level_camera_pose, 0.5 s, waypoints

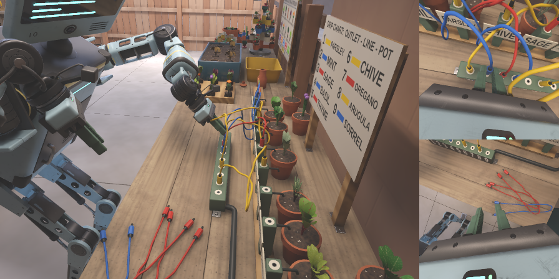R -233 304 496, 41 89 20, 46 -1 -89, 27. L 57 477 890, 68 73 -8, -12 0 -99, 13. Base. Camera 1370, 1 50 86, 100 -2 0
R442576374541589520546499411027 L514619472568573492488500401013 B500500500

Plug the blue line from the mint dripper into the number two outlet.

R442576374541589520545499411027 L515624473572569492488500401000
